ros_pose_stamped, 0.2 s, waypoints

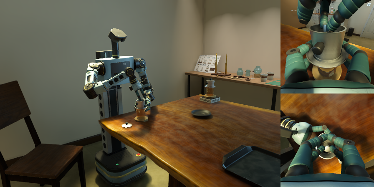R 474 -57 167, 21 33 -92, 85 -53 0, 0, tips 19 -4 130, 19 6 130, -19 13 131, -19 -14 131. L 466 -72 95, 51 -85 -10, -86 -52 0, 57, tips 19 36 131, 19 -36 131, -19 -41 131, -19 40 131. Base. Camera 1710 -1025 609, -77 59 -25, 62 79 -5
right_pose: {position: {x: 0.4743, y: -0.0571, z: 0.1672}, orientation: {x: -0.858, y: -0.474, z: -0.175, w: 0.097}}
right_gripper: {position: 0.0000}
right_thumb: {thumb_x: 0.0186, thumb_y: -0.0041, thumb_z: 0.1295}
right_index: {index_x: 0.0186, index_y: 0.0057, index_z: 0.1299}
right_middle: {middle_x: -0.0186, middle_y: 0.0133, middle_z: 0.1309}
right_ring: {ring_x: -0.0186, ring_y: -0.0138, ring_z: 0.1308}
left_pose: {position: {x: 0.4663, y: -0.0724, z: 0.0955}, orientation: {x: 0.645, y: -0.365, z: 0.585, w: 0.330}}
left_gripper: {position: 0.0565}
left_thumb: {thumb_x: 0.0186, thumb_y: 0.0364, thumb_z: 0.1308}
left_index: {index_x: 0.0186, index_y: -0.0363, index_z: 0.1313}
left_middle: {middle_x: -0.0186, middle_y: -0.0406, middle_z: 0.1314}
left_ring: {ring_x: -0.0186, ring_y: 0.0401, ring_z: 0.1314}
base: {forward: 0.0000, left: 0.0000, turn_left: 0.000}

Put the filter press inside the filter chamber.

right_pose: {position: {x: 0.4743, y: -0.0569, z: 0.1627}, orientation: {x: -0.857, y: -0.474, z: -0.175, w: 0.096}}
right_thumb: {thumb_x: 0.0186, thumb_y: 0.0125, thumb_z: 0.1196}
right_index: {index_x: 0.0186, index_y: -0.0212, index_z: 0.1120}
right_middle: {middle_x: -0.0186, middle_y: -0.0173, middle_z: 0.1132}
right_ring: {ring_x: -0.0186, ring_y: 0.0168, ring_z: 0.1129}
left_pose: {position: {x: 0.4662, y: -0.0723, z: 0.0955}, orientation: {x: 0.645, y: -0.365, z: 0.584, w: 0.330}}
left_gripper: {position: 0.0417}
left_thumb: {thumb_x: 0.0186, thumb_y: 0.0235, thumb_z: 0.1291}
left_index: {index_x: 0.0186, index_y: -0.0153, index_z: 0.1271}
left_middle: {middle_x: -0.0186, middle_y: -0.0149, middle_z: 0.1273}
left_ring: {ring_x: -0.0186, ring_y: 0.0153, ring_z: 0.1273}
base: {forward: 0.0001, left: 0.0000, turn_left: 0.000}
